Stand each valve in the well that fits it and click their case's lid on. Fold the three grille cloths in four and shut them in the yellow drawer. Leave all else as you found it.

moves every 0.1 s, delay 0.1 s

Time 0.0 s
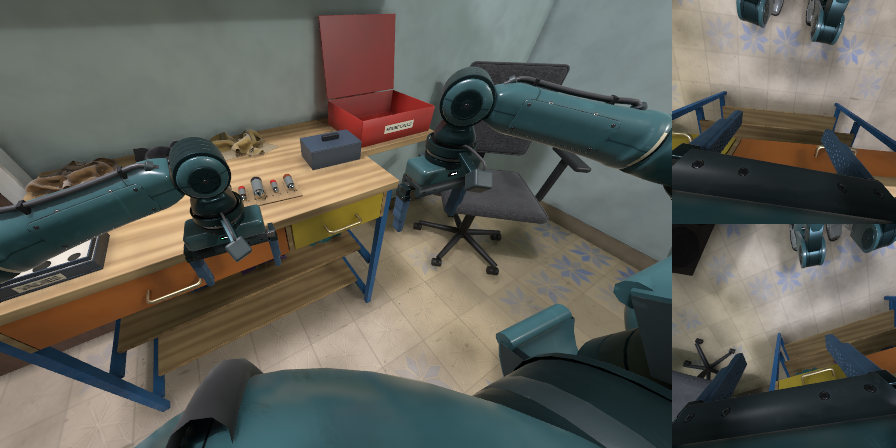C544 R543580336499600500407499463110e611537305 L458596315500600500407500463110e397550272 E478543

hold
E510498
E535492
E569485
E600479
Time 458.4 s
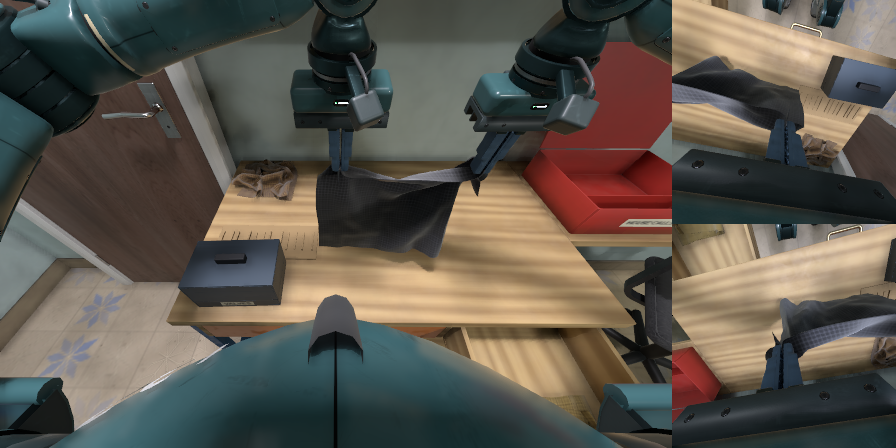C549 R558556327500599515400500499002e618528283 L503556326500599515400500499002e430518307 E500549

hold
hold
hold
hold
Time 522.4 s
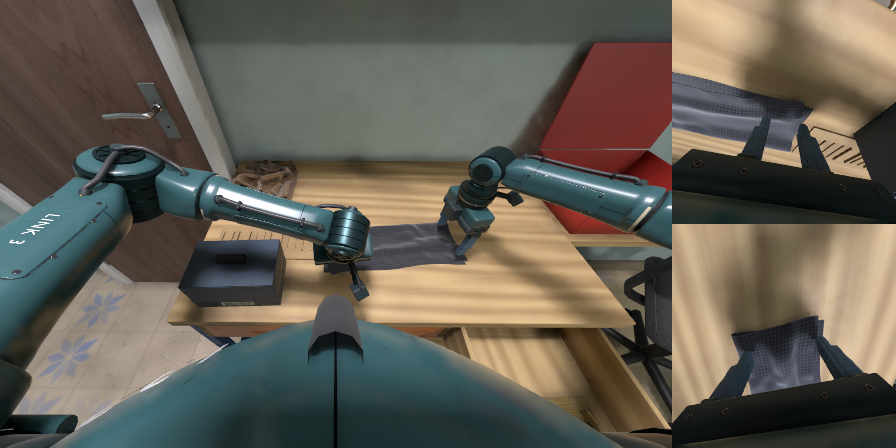C549 R575619343500600500513500401087e617551283 L503618325496592539401500490038e432547309 E500549

R488488498500517500500 L493472498500502500500
R488490498500518500496e497494505 L491472497500503500500
R487491498500519500500 L490472496500503500500
R485492498500519500496 L491473496
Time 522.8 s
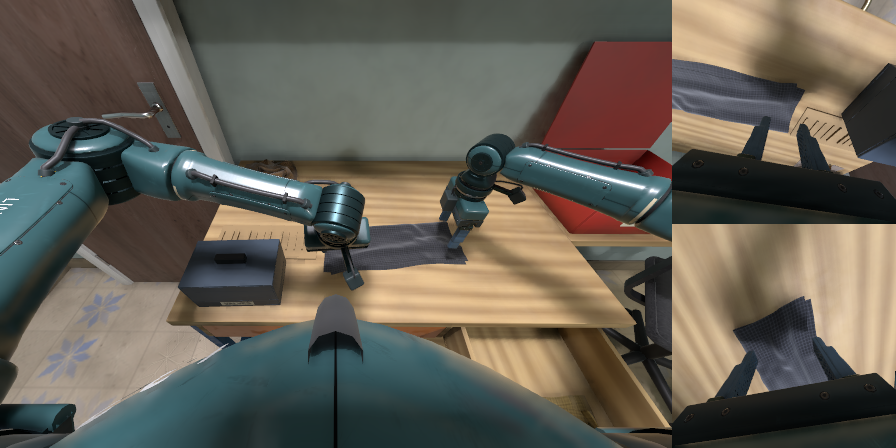C549 R570614342500600500487500401077e616549285 L500605324498592539400501494038e426539309 E500549

R483494498499519500500 L490473496499502501500
R481495499500519500497 L489473497500503501500
R478496499500519500500 L487476497500503500500e484482494
R476497498500519500497 L485479498500502500500e482484493
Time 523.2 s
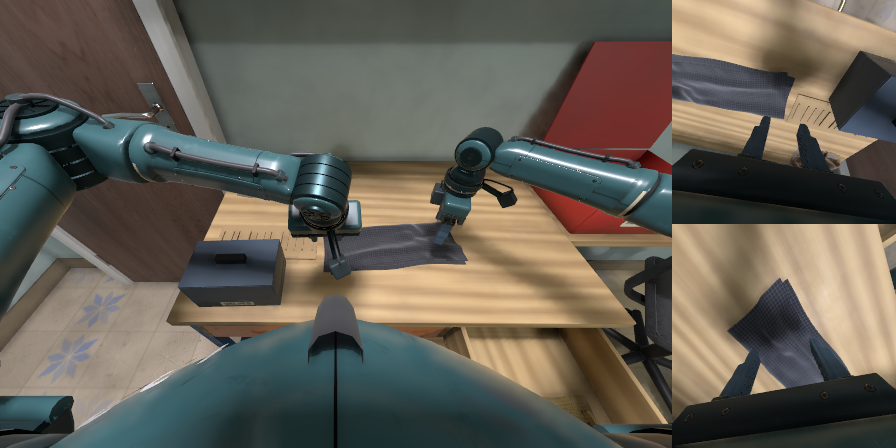C549 R562611342500600500459500409070e613550288 L495593322499592539400500497038e420533307 E500549

R475498498500519500500 L481482500500501500500
R475498499500519500496 L477485501500501500500
R475500498500519500500 L474489502
R474500499500518500497e485501511 L473490503
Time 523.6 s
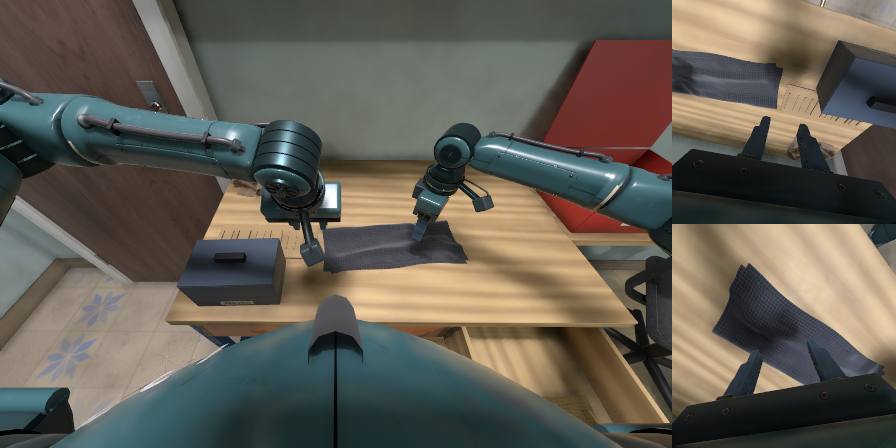C549 R550609343500600500435500424063e606550295 L485584324500592539400500499038e408528304 E500549

R473500498500518500500e483501512 L472491502
R472500498500519500497e482503512 L472491502
R471501498500519500500e481504512 L472492502
R469501499500519500500 L472491502
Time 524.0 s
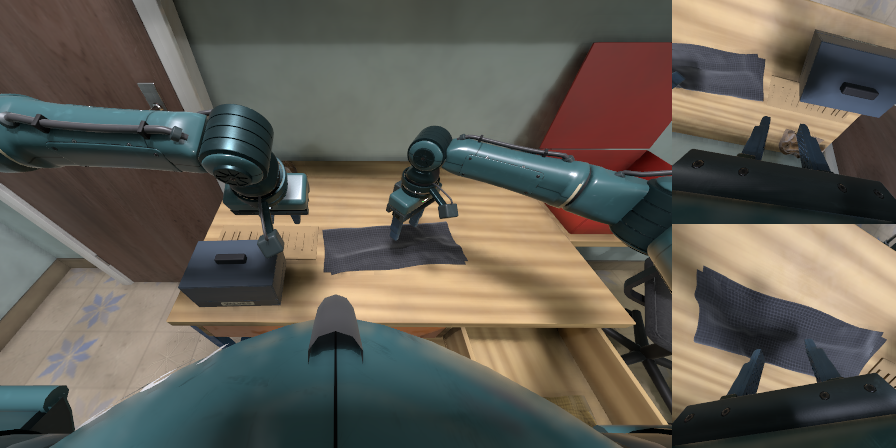C549 R539611340500600500416500445057e599553298 L474582323500592539400500499038e398528295 E500549

R467503498500519500500 L471492502
R466503498500518501495 L471494503
R467503498501518501500 L471496503
R467504499501517500500 L471498503
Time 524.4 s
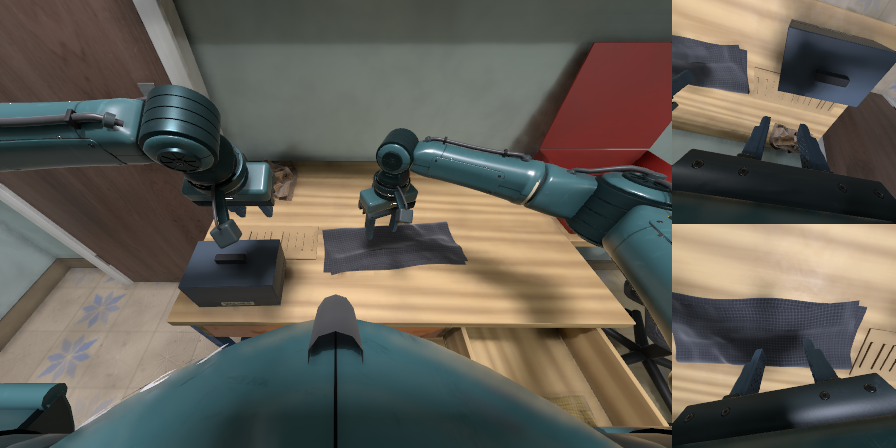C549 R525612339500600500404500471052e589556303 L462579324500592539400500499038e387528285 E500549

R467506499500514500500 L470499503
R467508498500510500500 L470500503
R469510498500506500500e473504507 L471501502
R471511499500503500500e475503505 L473501502
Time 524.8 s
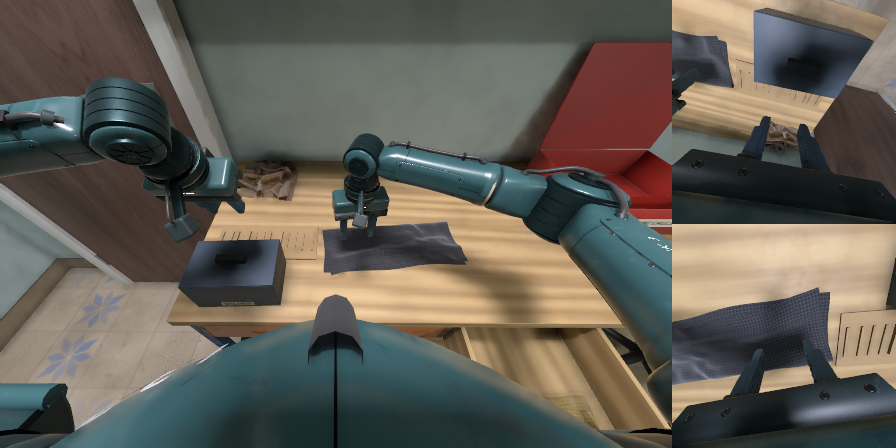C549 R511615339500600500401500489052e576558307 L449578325500592539400500499038e378531274 E500549

R476509500 L478500502
R481508499 L483500502
R488505499 L489500501
R494503500 L494500501
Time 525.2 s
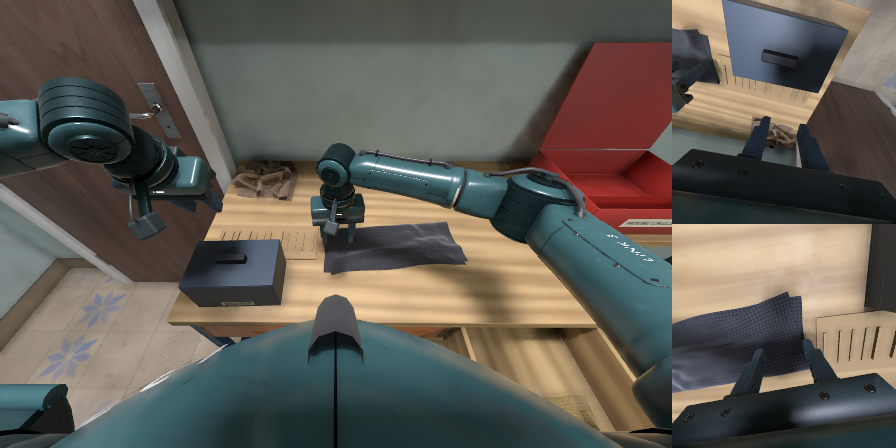C549 R501619338500600499400500491052e568560308 L440579326500592539400500499038e375532267 E500549

R498501500
hold
hold
R501503499500501500500
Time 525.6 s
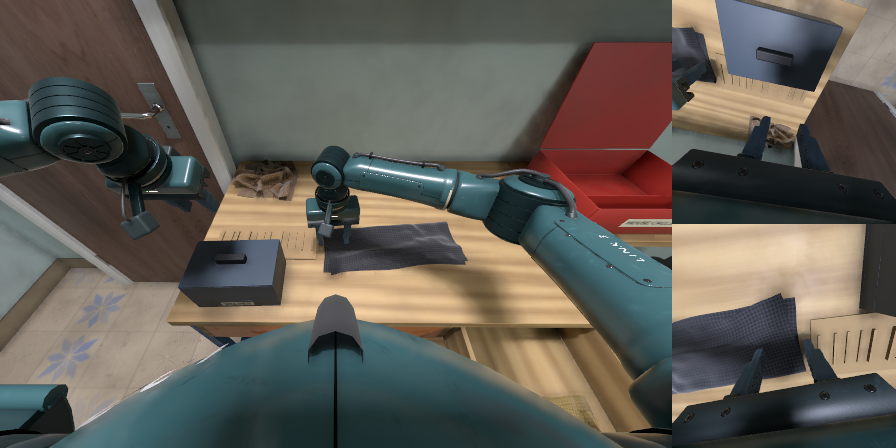C549 R500619338500600500400500491052e568560308 L439578326500592539400500499038e374532267 E500549

R502507499
R503509498500501500500
R503510498500502500500
R503510498
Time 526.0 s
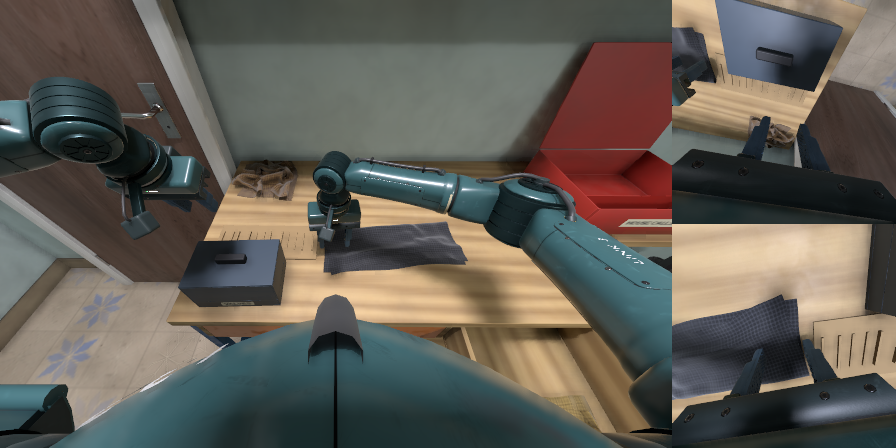C549 R501623338500600500400500493052e569562307 L439578326500592539400500499038e374532267 E500549

R503510498500501500500
R502510498
R501510499
R500510500 L499500500
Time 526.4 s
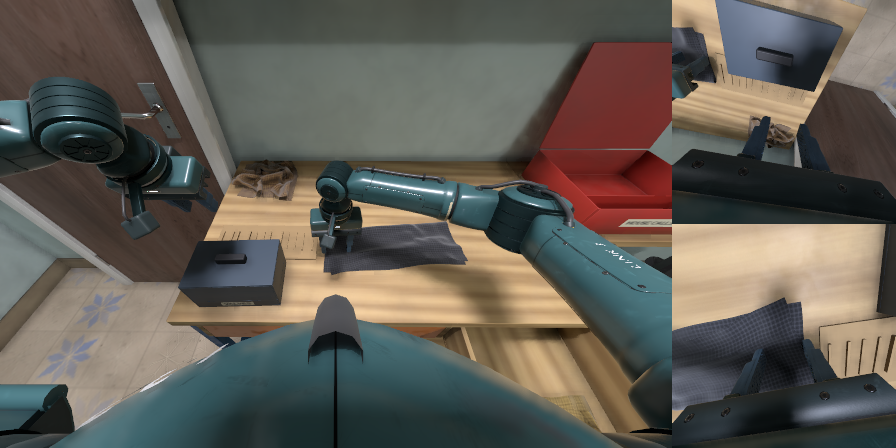C549 R502627337500600500400500494052e569564306 L439578326500592539400500499038e374532267 E500549

R500508500
R500505500
hold
R500502500500501500500
hold
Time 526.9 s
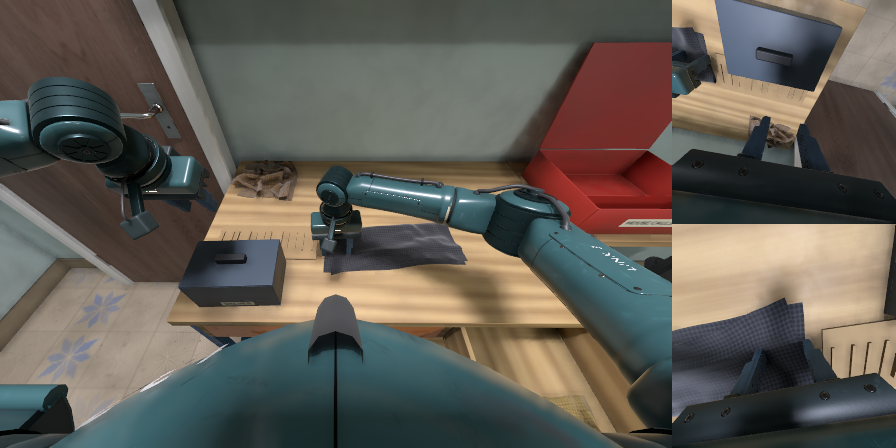C549 R502629337500600500400500494052e569565306 L439578326500592539400500499038e374532267 E500549

R500502500500500500500
hold
R500500500
R500498500
R500496500
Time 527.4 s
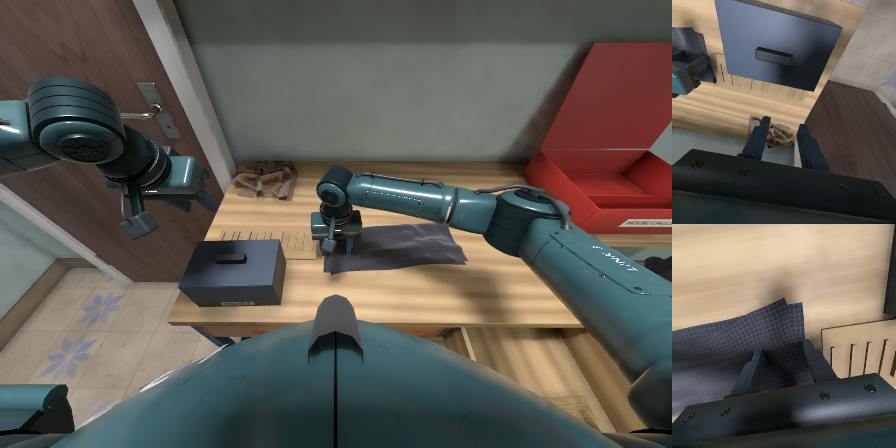C549 R502629337500600500400500494052e569565306 L439579326500592539400500499038e374532266 E500549

R501494500
R503496500
R505500500
R504503500
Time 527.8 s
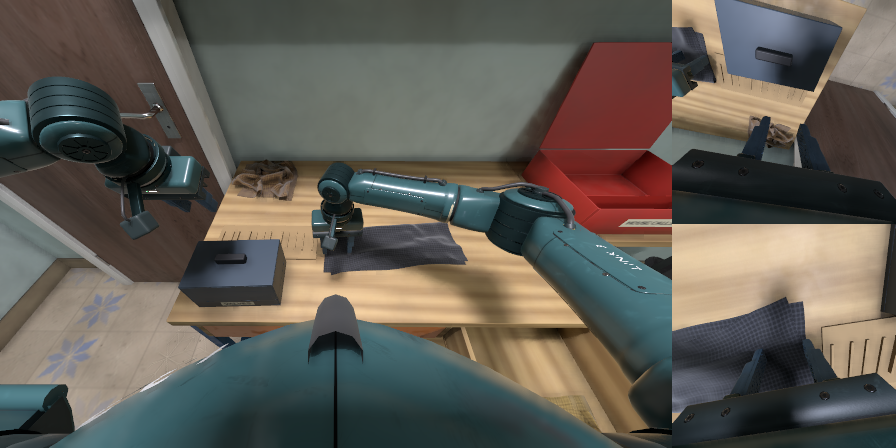C549 R503627337500600500400500494052e571564306 L439578326500592539400500499038e374532266 E500549

R502505500
R501506500
R501505500
R500503500
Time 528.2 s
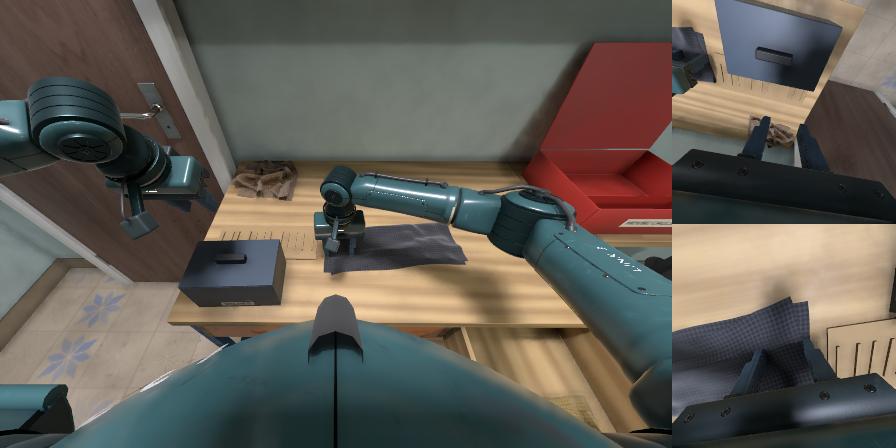C549 R504629337500600500400500494052e571565305 L439578326500592539400500499038e374532266 E500549

hold
hold
R501503500500500500496
hold
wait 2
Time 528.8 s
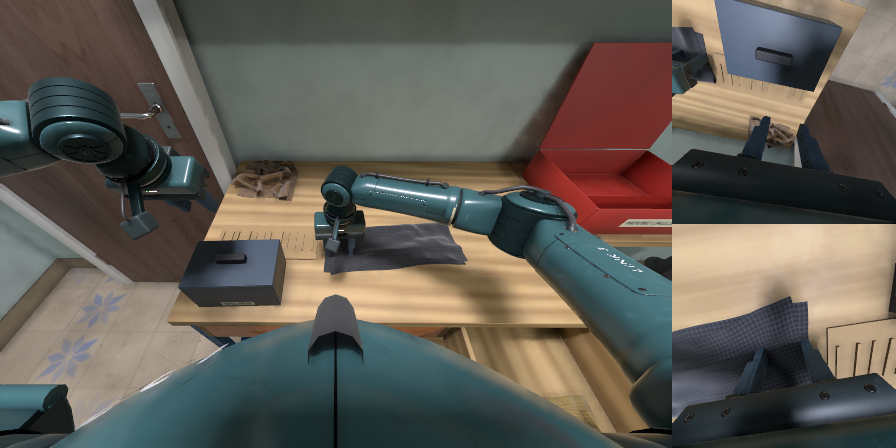C549 R504629337499600500400499494048e571565305 L439578326500592539400500499038e374532267 E500549

R501503500500500499495
R502503500
hold
hold
R501503500499500500495
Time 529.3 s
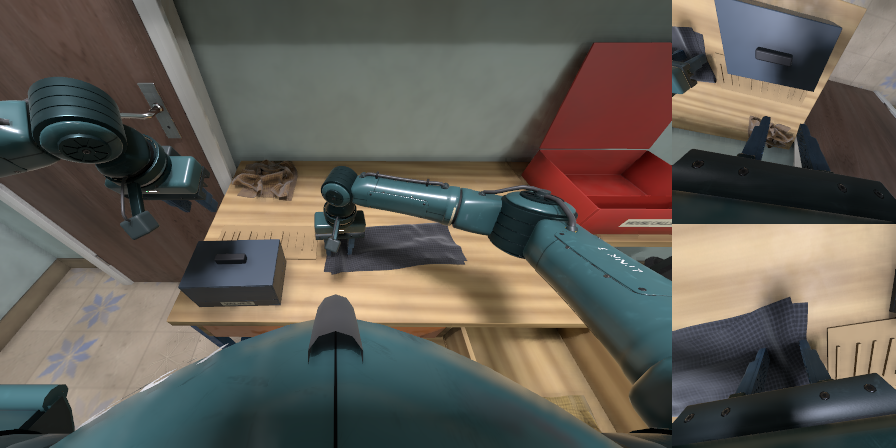C549 R504629337499600500400500494043e571565305 L439578326500592539400500499038e374532267 E500549

R502503500
R502503500500500499500
hold
hold
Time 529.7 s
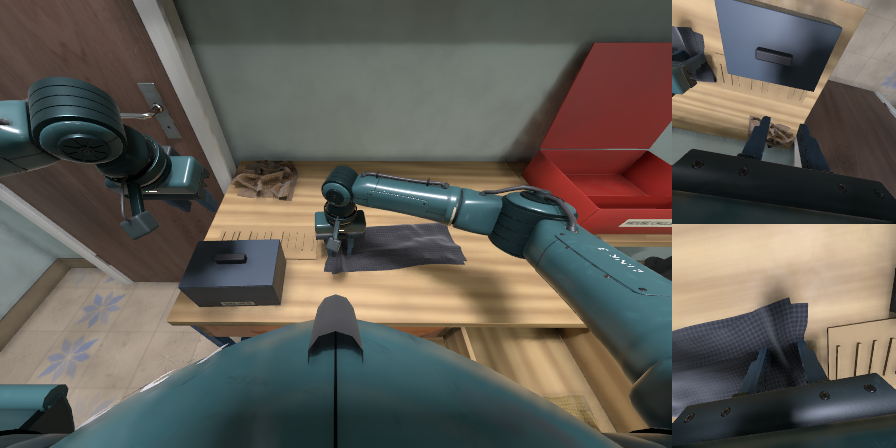C549 R504629337499600500400499494039e571565305 L439578326500592539400500499038e374532267 E500549

R502503500500500499495
hold
hold
hold
R502503500500500500494
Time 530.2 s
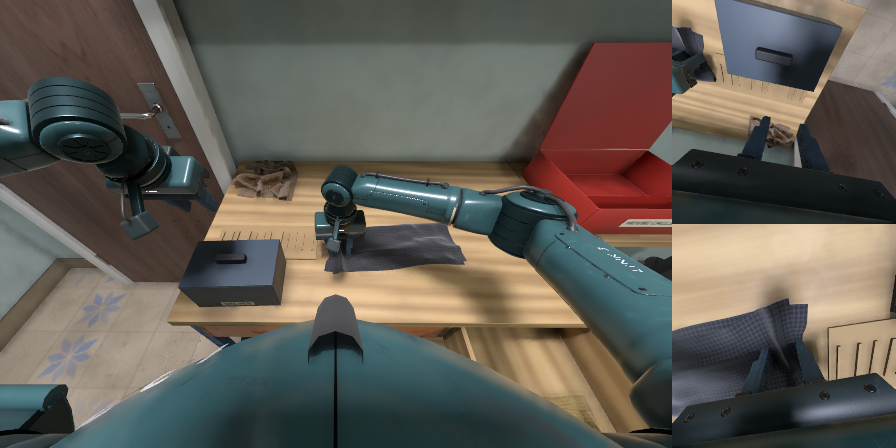C549 R504629337500600500400500494034e571565305 L439578326500592539400500499038e374532266 E500549

hold
R502503500
R502503500499500499495
hold
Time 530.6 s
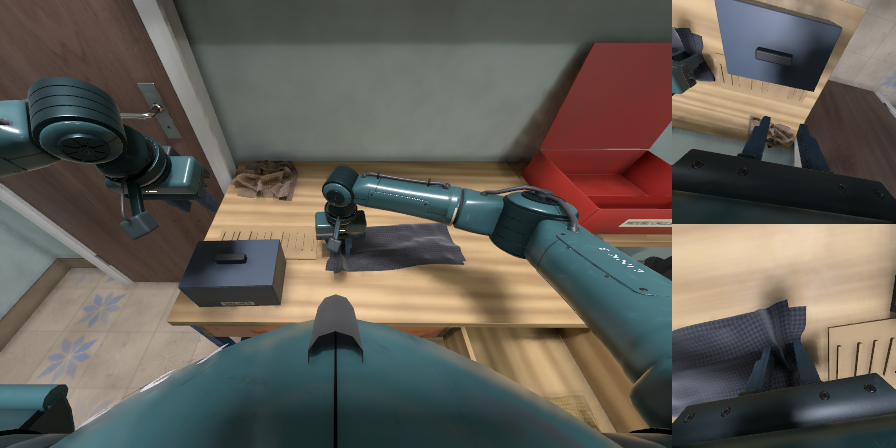C549 R504629337499600500400499494024e572565305 L439578326500592539400500499038e374532266 E500549

R502503500
hold
R502503500500500499495
hold
R502503500
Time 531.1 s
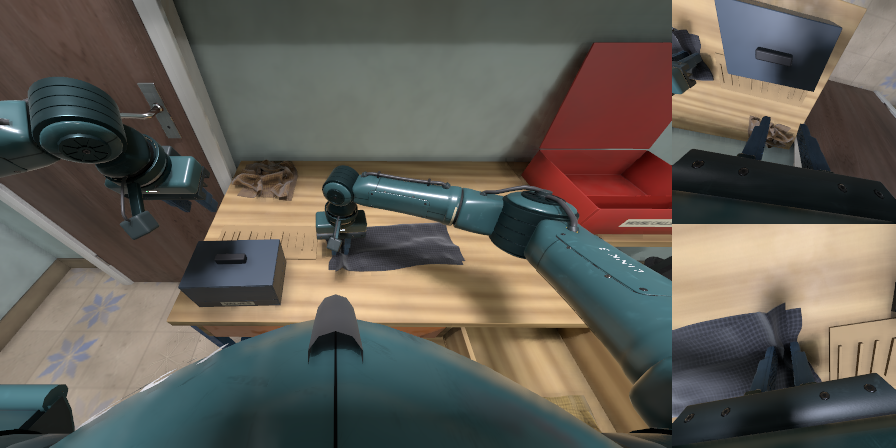C549 R504629337500600500400500494019e572565305 L439578326500592539400500499038e374532266 E500549

hold
R502503500500500500495
hold
R502503499
hold
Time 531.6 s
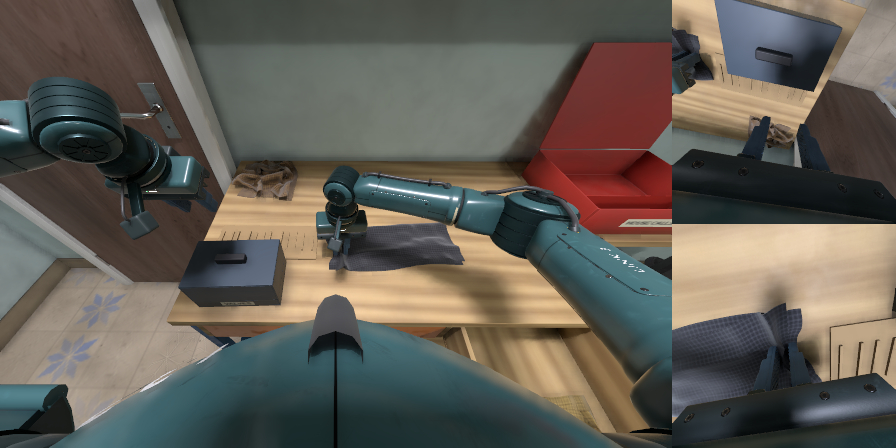C549 R505629337499600500400499494015e572565305 L439578326500592539400500499038e374532266 E500549

R502503500500500499495
R502503500
hold
hold
R502503500500501500497
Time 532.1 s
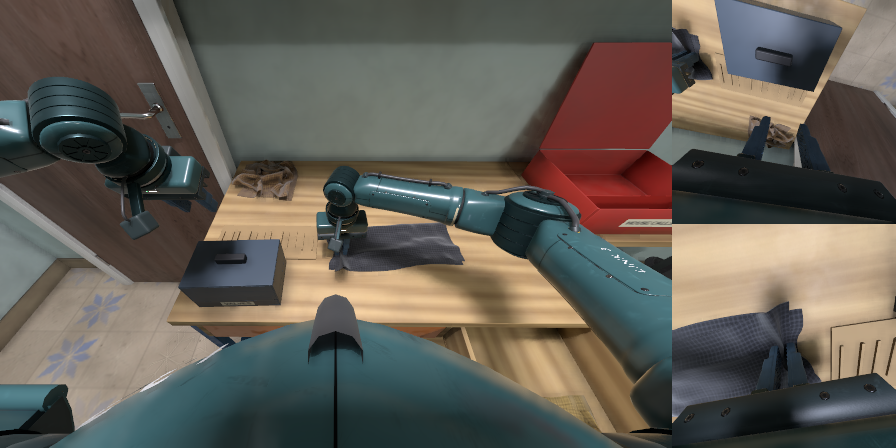C549 R505629337500600500400500494010e572565305 L439578326500592539400500499038e374532267 E500549

hold
hold
hold
R502503500499500499495
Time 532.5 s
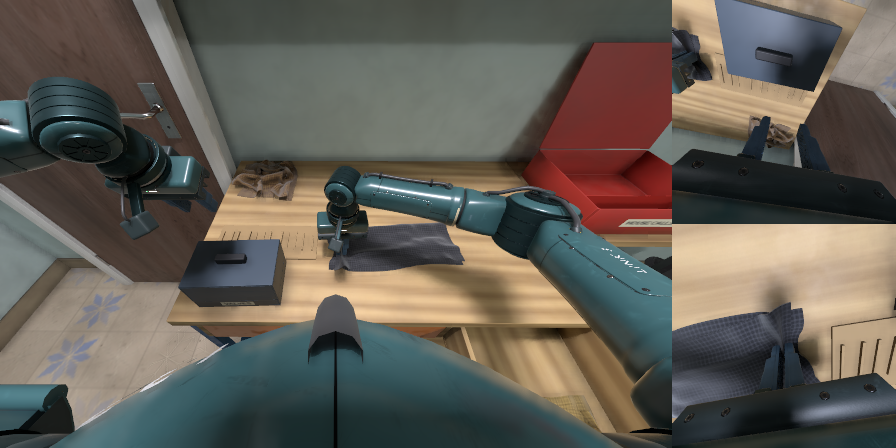C549 R505629337499600500400499495005e573565305 L439578326500592539400500499038e374532266 E500549

Re500497501
hold
hold
hold
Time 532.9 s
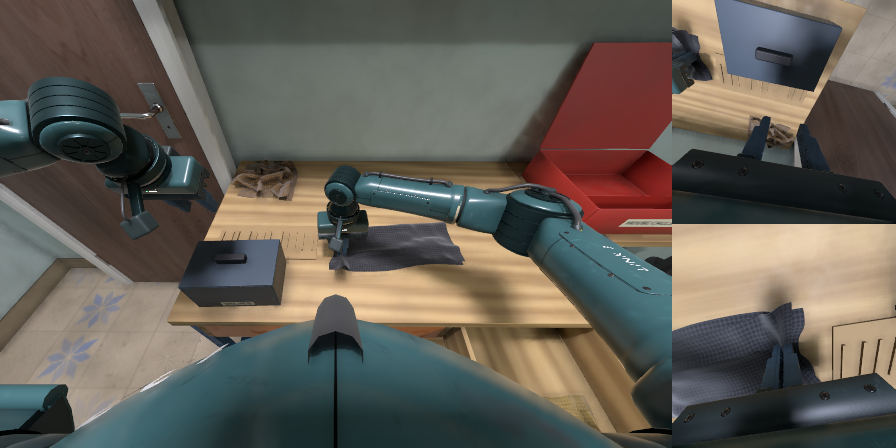C549 R505629337500600500400500495002e573564305 L439578326500592539400500499038e374532267 E500549

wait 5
R501502500
R501499500
R501496500
R501493500
R501490500
R501489500
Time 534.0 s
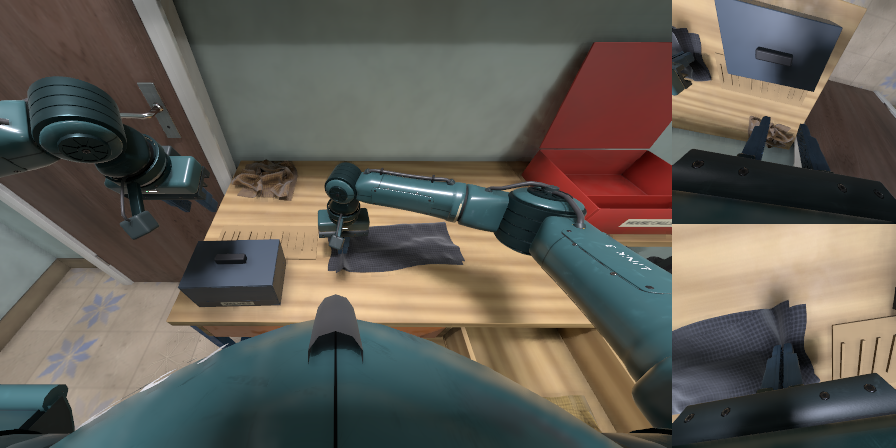C549 R506626337500600500400500495002e573563306 L439578326500592539400500499038e374532266 E500549

R501489500
R501489500
R501490500
R501491500
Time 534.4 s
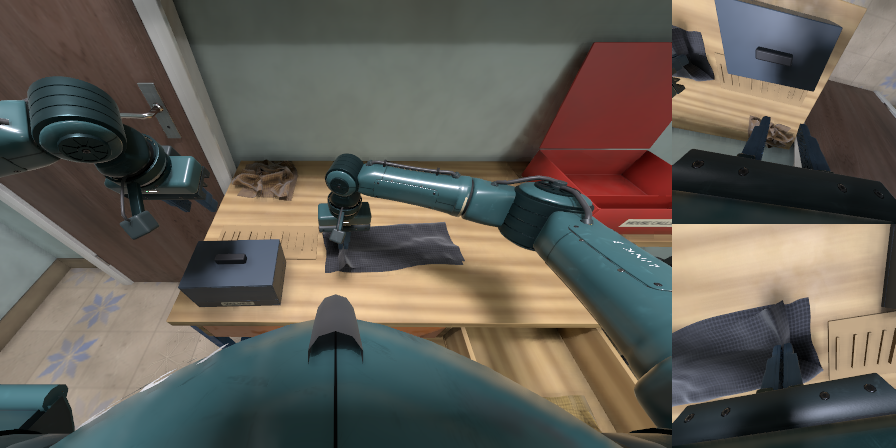C549 R506621337500600500400500495002e574561306 L439578326500592539400500499038e374532266 E500549

R501493500
R500496501
R500498500
hold
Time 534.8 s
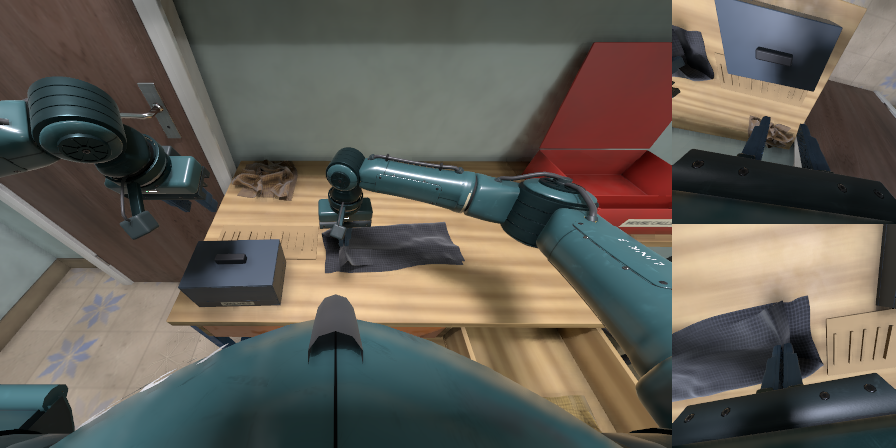C549 R506619337500600499400500495002e574560306 L439578326500592539400500499038e374532266 E500549

R500500500
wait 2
R499505500
R499509500
R499512500
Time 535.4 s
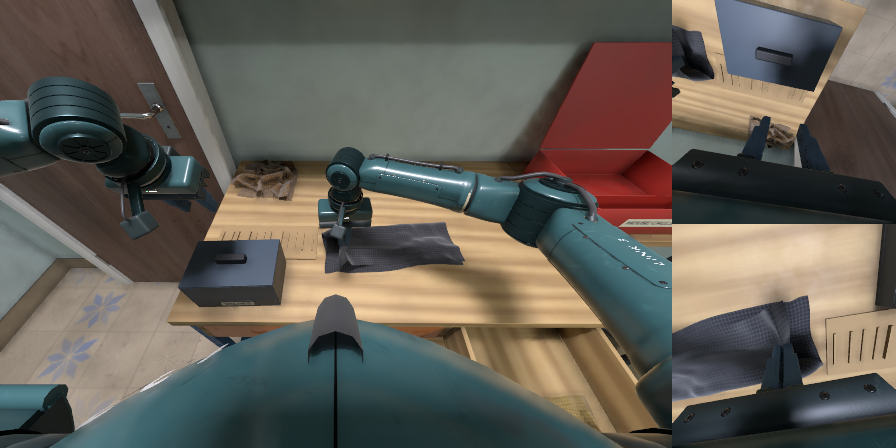C549 R506620337500600499400500495002e574561306 L439578326500592539400500499038e374532266 E500549

R499513500
R499513500
R500511500
R500506500
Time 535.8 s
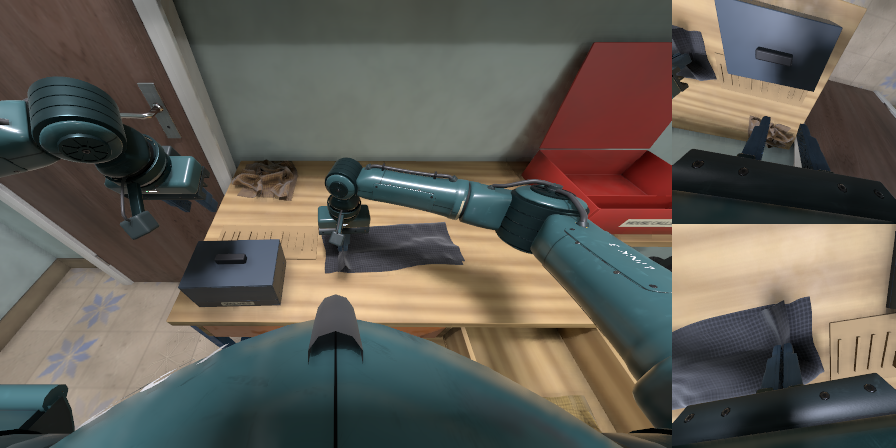C549 R506626337500600499400500495002e573564305 L439578326500592539400500499038e374532266 E500549

hold
hold
R500500500500500500512
hold
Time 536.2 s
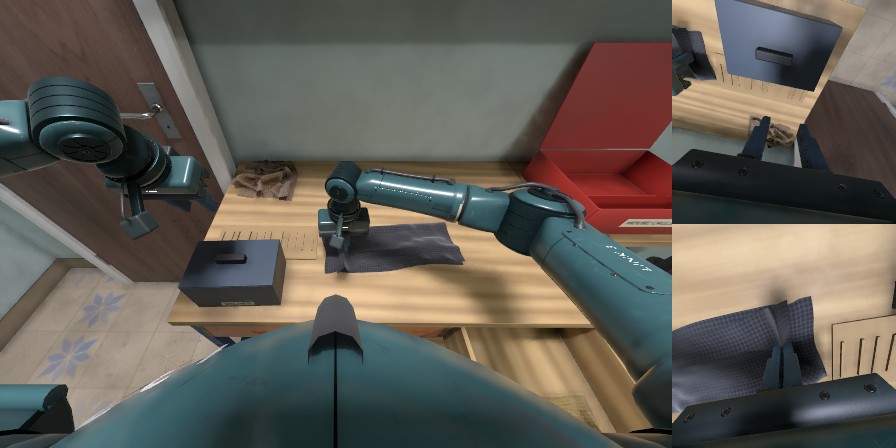C549 R506627337500600500400500495006e573564305 L439578326500592539400500499038e374532266 E500549

hold
hold
R500500500500500500516
hold
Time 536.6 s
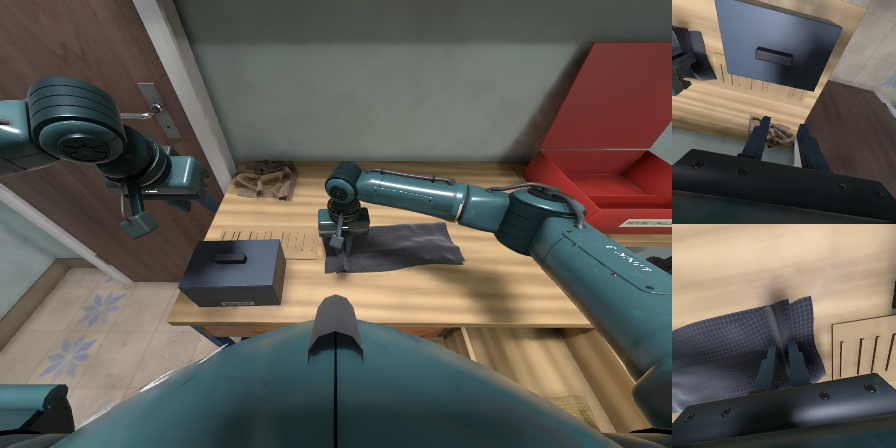C549 R506627337500600500400500495023e573564305 L439578326500592539400500499038e374532266 E500549

hold
hold
R500500500500500500516
hold
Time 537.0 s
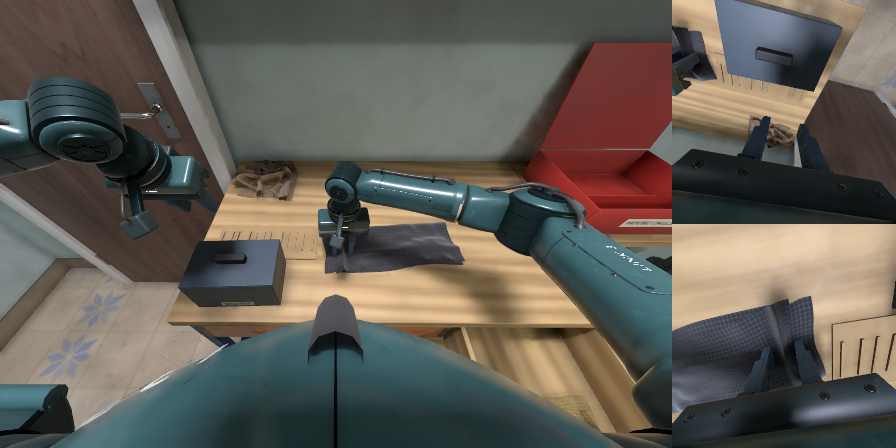C549 R506627337500600500400500495039e573564305 L439578326500592539400500499038e374532266 E500549

hold
hold
R501500500500500500514
hold
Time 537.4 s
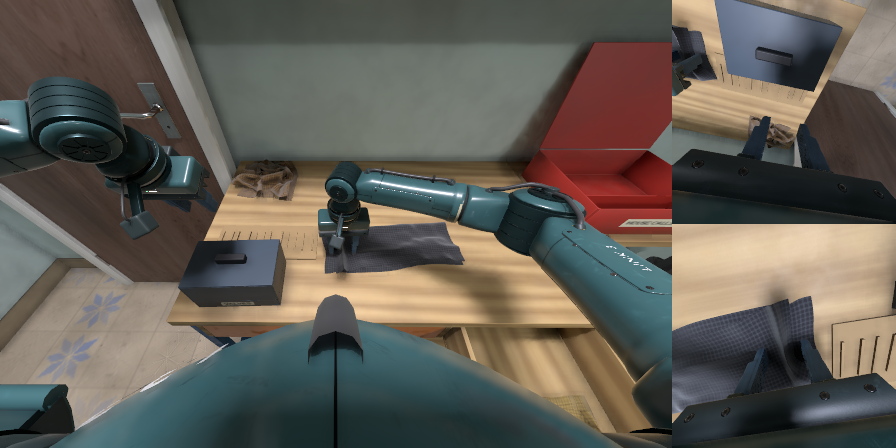C549 R506627337500600500400500495055e573564305 L439578326500592539400500499038e374532266 E500549

hold
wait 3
R501502500
R502504500
R502505500
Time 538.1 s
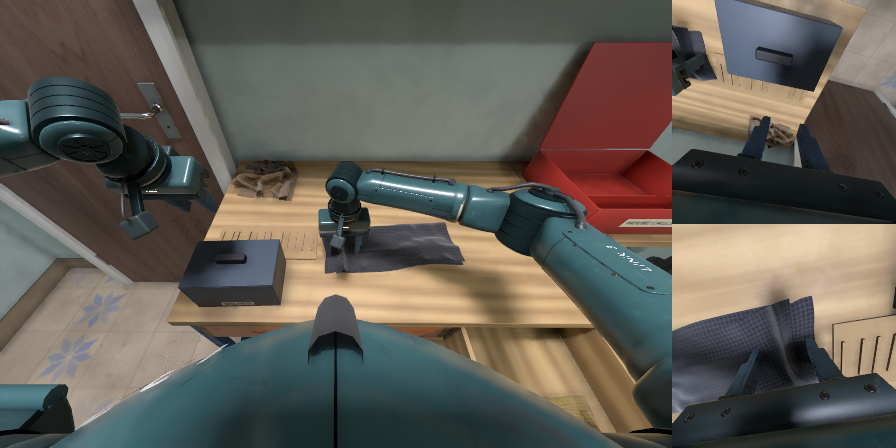C549 R506627337500600500400500495060e574564305 L439578326500592539400500499038e374532266 E500549

R501505500
R501506499
R500505499
R500505500
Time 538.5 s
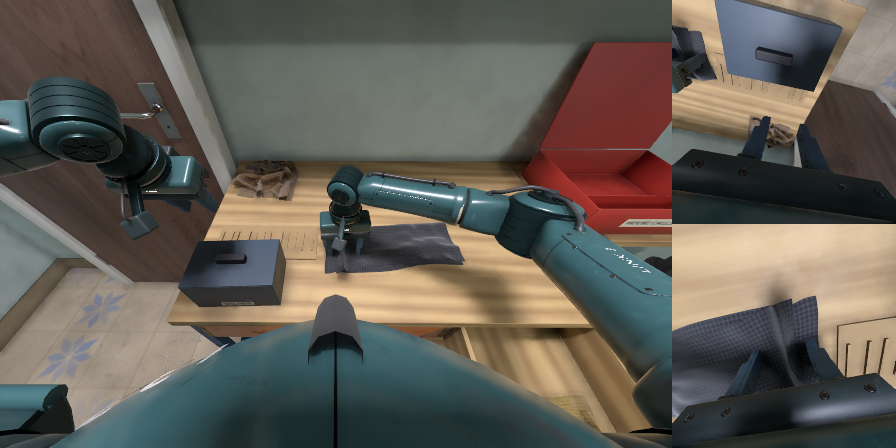C549 R507629337500600500400500495060e574565305 L439578326500592539400500499038e374532266 E500549

hold
hold
R501505499500500500496
R502505499500500500491
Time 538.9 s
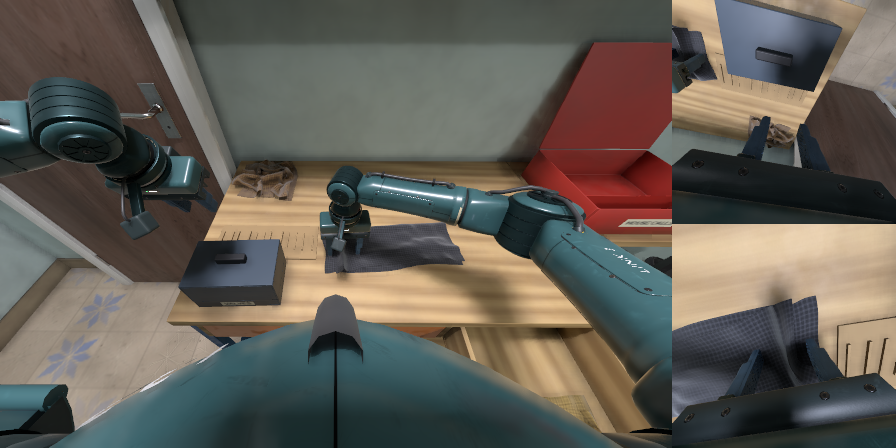C549 R507629337500600500400500495057e574565305 L439578326500592539400500499038e374532267 E500549

R502505500
R502505500500499500497
R503505500
R503505500499500500496
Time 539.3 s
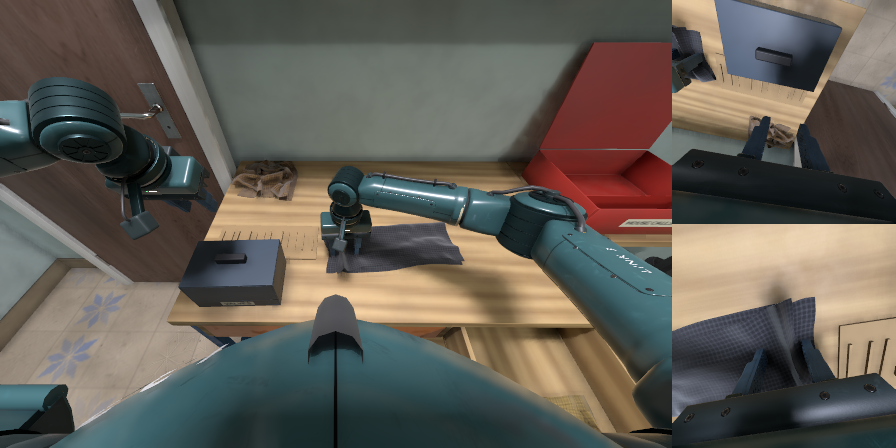C549 R507629337500600500400500494048e574565305 L439578326500592539400500499038e374532267 E500549

R503505500
R503505499500500500496
hold
R503505499500500500496
